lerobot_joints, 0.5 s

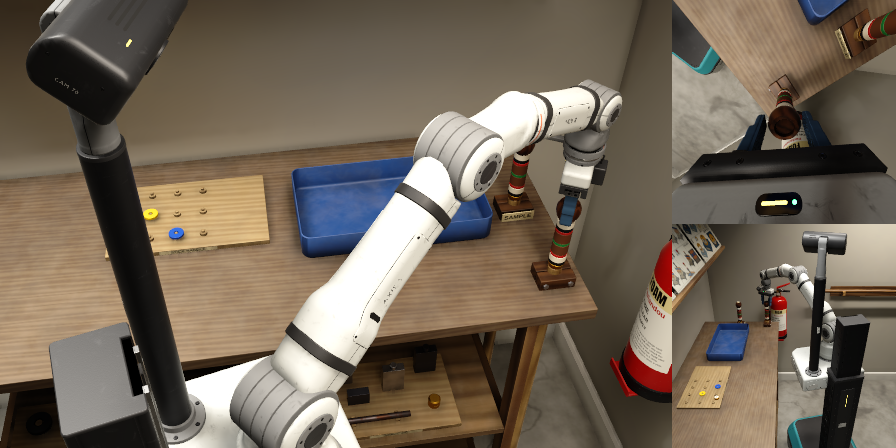R joints -23 49 62 0 70 65, 689 273 187, 0 0 -100, 66 75 0, 52. Torso joints 551. Base. Camera -71 -582 1138, 25 69 -68, 93 -36 -2
{"j1.pos": -23.4, "j2.pos": 49.0, "j3.pos": 61.6, "j4.pos": 0.1, "j5.pos": 69.6, "j6.pos": 65.0, "grip.pos": 47, "t1.pos": 551.1, "forward.pos": 0.0, "left.pos": 0.0, "turn_left.pos": 0.0}

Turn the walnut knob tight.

{"j1.pos": -23.4, "j2.pos": 49.1, "j3.pos": 61.5, "j4.pos": 0.0, "j5.pos": 69.6, "j6.pos": 0.2, "grip.pos": 47, "t1.pos": 551.1, "forward.pos": 0.2, "left.pos": 0.0, "turn_left.pos": 0.0}
